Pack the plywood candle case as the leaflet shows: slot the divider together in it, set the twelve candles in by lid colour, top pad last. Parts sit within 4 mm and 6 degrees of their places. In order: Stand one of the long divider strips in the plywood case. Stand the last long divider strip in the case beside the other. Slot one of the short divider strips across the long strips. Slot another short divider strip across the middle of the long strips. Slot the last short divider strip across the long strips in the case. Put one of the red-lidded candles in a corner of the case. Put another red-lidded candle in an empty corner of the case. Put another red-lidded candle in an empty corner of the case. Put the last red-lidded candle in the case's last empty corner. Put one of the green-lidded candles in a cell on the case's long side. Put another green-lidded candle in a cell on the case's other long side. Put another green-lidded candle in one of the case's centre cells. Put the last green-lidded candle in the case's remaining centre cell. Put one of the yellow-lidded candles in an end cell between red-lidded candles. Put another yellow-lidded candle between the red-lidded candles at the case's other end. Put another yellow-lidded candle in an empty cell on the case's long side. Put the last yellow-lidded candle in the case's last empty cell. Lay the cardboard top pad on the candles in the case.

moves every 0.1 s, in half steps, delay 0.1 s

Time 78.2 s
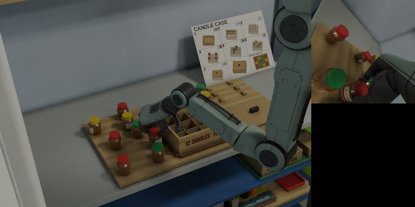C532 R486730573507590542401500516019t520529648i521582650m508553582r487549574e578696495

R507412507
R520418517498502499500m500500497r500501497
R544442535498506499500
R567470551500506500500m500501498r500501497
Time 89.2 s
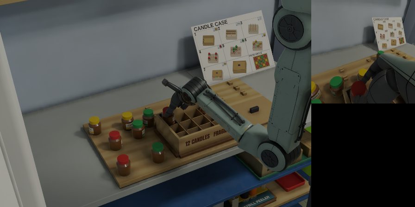C532 R503724596450584520538501592020t520529649i520581650m508554576r486551568e580696494

R503538499
R503526499t502512498i502489498r500501500
R503514499t501504499i501496499
R500504500t500499500i500501500r500499500
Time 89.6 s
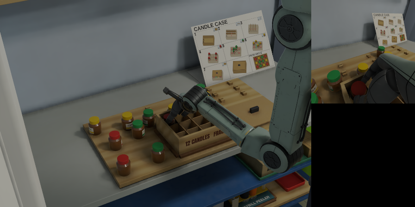C532 R504732596450584520538501592020t520529649i520582650m508554576r486551567e582696492

R500500500r500499500
Rt500499500
Rt500499500i500501500
Rt500497500i500503500
hold
R504494498m500500501r500500501
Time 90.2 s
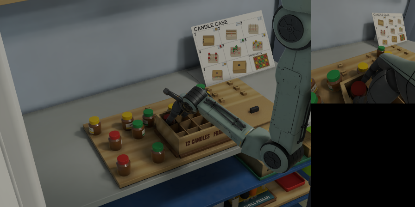C532 R504732596450584520538501592025t520525649i520585650m508554576r487550568e582696492

R507488497t500501500m500499506r500499506
R506478499t500501500m500498509r500498509
R500472500500498500500t500499500i500502500m500498509r500498509
R490468496500496500500t500496500i500505500m499500507r500499506
